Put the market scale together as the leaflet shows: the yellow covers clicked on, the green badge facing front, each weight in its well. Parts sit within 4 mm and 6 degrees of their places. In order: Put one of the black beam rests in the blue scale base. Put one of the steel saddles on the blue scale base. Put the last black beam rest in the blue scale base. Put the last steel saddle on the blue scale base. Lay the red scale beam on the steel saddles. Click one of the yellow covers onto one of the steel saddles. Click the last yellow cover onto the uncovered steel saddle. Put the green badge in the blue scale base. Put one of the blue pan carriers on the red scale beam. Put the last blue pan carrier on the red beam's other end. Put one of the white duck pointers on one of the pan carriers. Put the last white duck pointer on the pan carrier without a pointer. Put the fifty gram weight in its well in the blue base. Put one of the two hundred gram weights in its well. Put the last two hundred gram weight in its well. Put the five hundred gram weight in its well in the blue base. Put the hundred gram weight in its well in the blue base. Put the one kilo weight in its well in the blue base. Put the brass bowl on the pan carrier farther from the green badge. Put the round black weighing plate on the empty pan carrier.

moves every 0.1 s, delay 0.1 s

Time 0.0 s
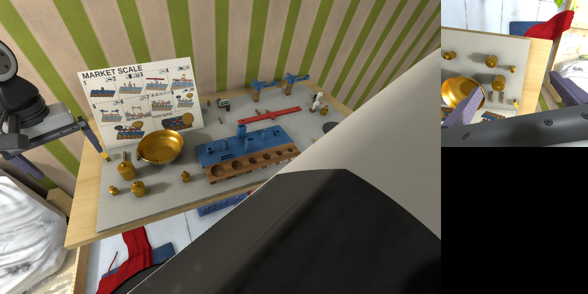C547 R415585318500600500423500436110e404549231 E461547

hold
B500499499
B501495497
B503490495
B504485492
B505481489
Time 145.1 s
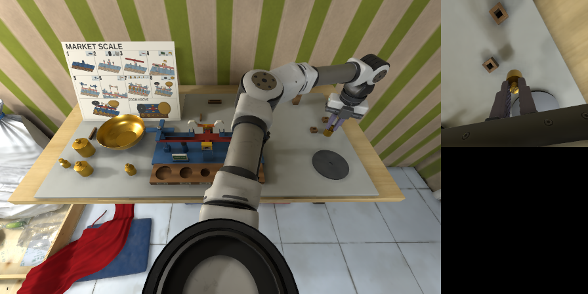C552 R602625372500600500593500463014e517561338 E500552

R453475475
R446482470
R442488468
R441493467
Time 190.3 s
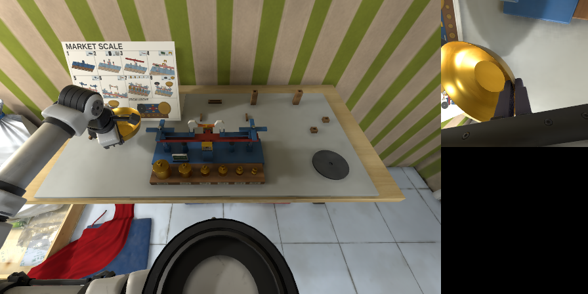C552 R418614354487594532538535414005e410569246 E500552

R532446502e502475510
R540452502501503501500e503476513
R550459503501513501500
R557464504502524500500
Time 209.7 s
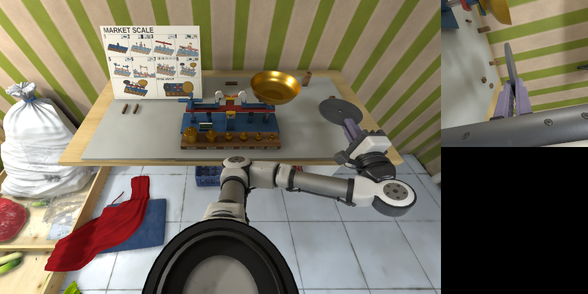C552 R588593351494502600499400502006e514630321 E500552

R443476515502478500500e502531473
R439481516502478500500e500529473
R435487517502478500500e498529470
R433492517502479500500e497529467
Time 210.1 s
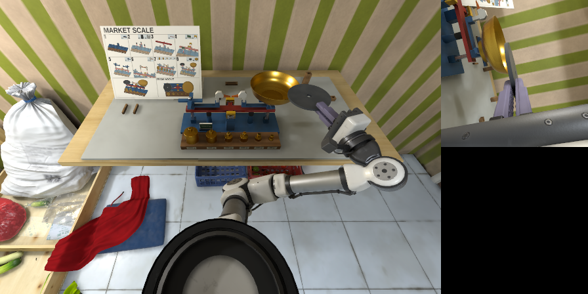C552 R564586358464502593499400501006e515642310 E500552

R433497517502480501500e498529464
R434501517501482501500e499526463
R435504517501485501500e493522469
R436505517502488501500
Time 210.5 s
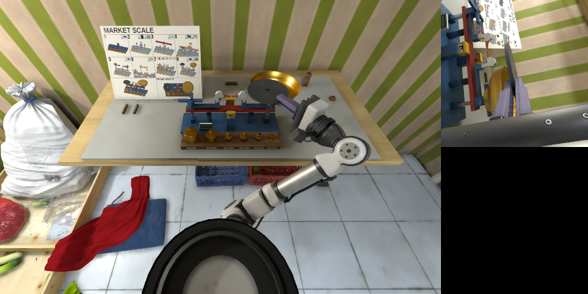C552 R537587365441502581499400502006e514652296 E500552

R439505518502492501500
R442505518
R442505518
R440505519
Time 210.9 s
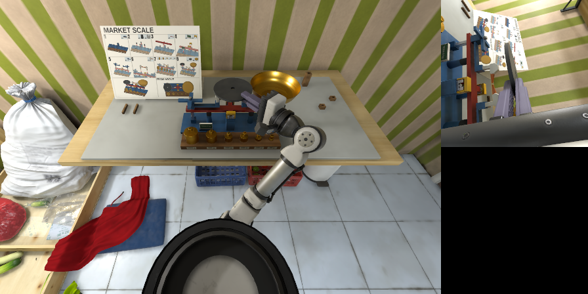C552 R512590373436502577499400501006e505657289 E500552

R439507520
R440510519
R446516517
R454520515
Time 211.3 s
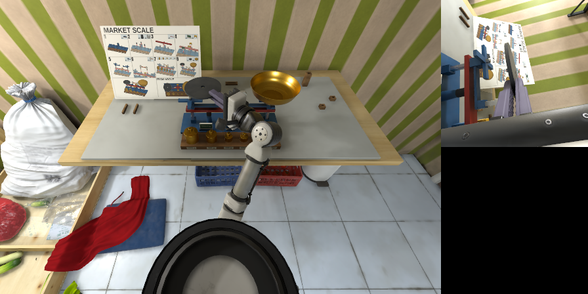C552 R488595381436502577499400501006e499660281 E500552

R471524510
R487523505
R499514502
R502504501
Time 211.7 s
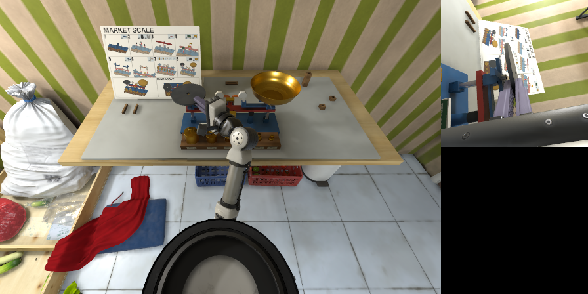C552 R480604383436502577499400501006e498662274 E500552

hold
R501498500502500501500
hold
hold
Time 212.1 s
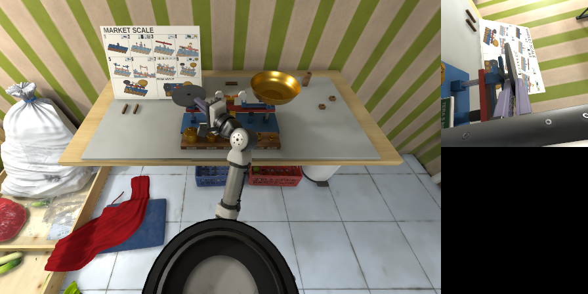C552 R480604383436501576499400500006e498662274 E500552

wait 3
R501497499
hold
R500497500
hold
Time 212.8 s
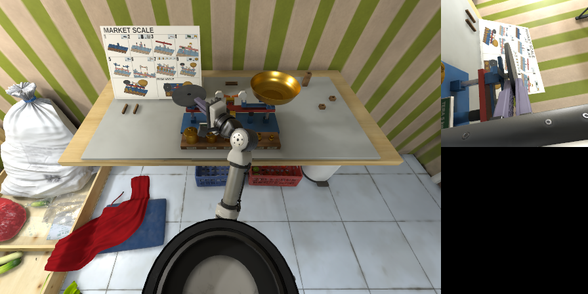C552 R481604383436501577499400500006e498662274 E500552

hold
hold
R501502500502500502500
R502505500
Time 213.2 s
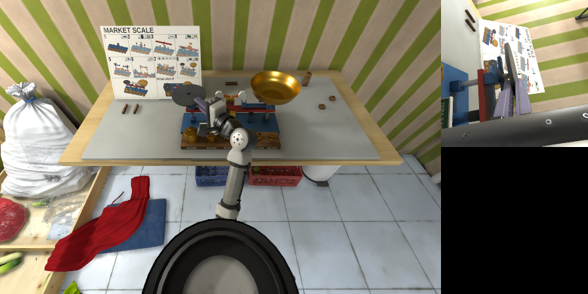C552 R480604384436500577500400500006e498663273 E500552

R502505500501500502500
R500503499
R500502499
R500503500
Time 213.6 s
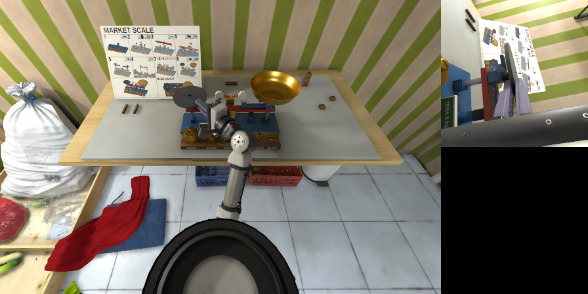C552 R481606383436499577501400500006e499663271 E500552

R500502500
R500503500
R500503500
R500504500
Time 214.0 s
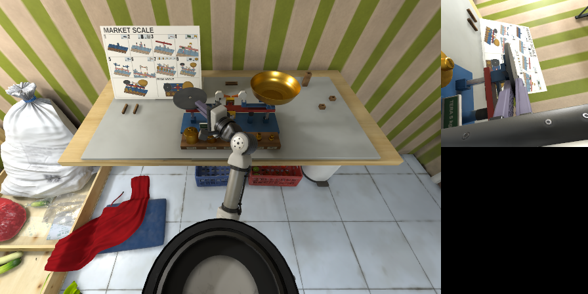C552 R481608384436499577501400500006e499663270 E500552

hold
hold
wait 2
R500500499500500500512
hold
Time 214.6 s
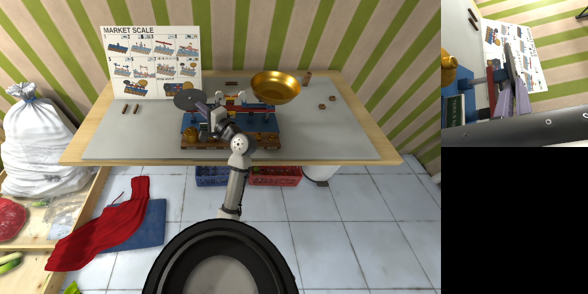C552 R481609384436499577501400500006e499663270 E500552

hold
R500500500
hold
hold
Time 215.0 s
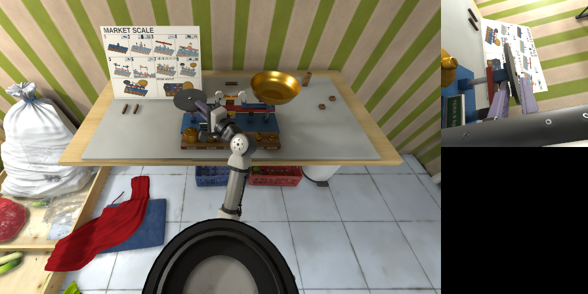C552 R481609384436499577501400499018e499664270 E500552

hold
R503500497
R506500494
R510500489
R512500486
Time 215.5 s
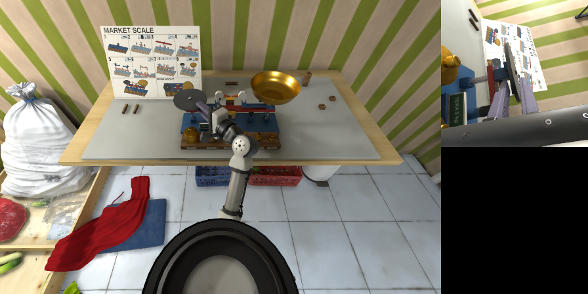C552 R483609381436499577501400499018e500664268 E500552

R515500481
R518501478500500500512
R522501475
R524501473500500500540
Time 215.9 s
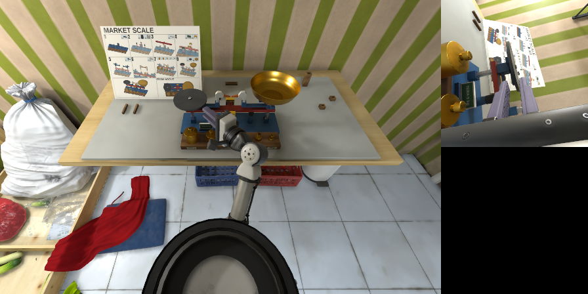C552 R490609373436499577501400499023e503665261 E500552

R526500470500499500537
R527500469500499500540
R526501469500500500528
R524501472
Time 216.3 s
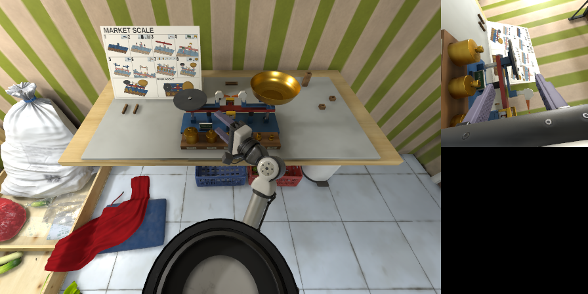C552 R500609360436499577501400499080e505665253 E500552

R519501477
R514500484
R508500491
hold
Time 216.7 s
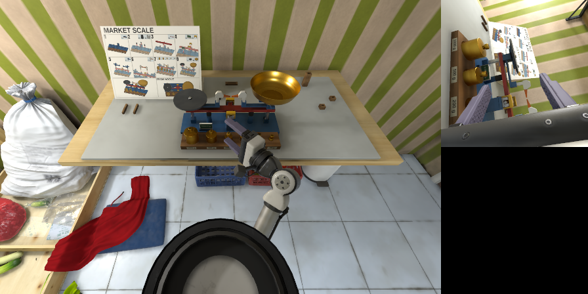C552 R507609353436499577501400499080e506665249 E500552

hold
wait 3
R500501501
hold
hold
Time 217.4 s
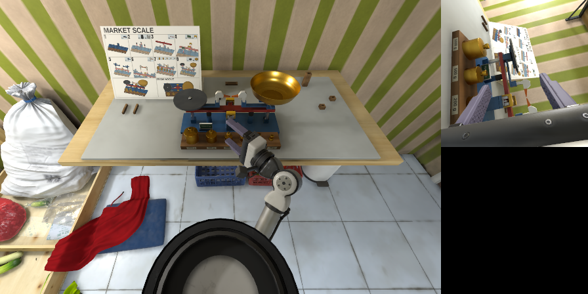C552 R507609353436499577501400499080e506665249 E500552

hold
hold
hold
hold
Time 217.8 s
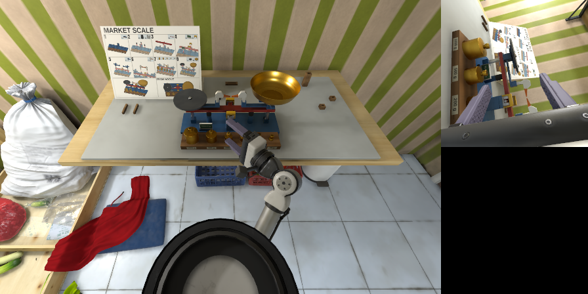C552 R507609353436499577501400499080e506665249 E500552

hold
hold
hold
hold
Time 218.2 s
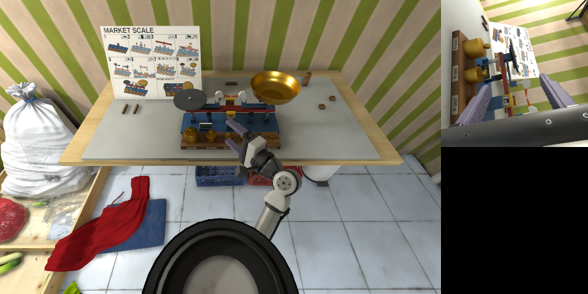C552 R507609353436499577501400499080e506665249 E500552

done
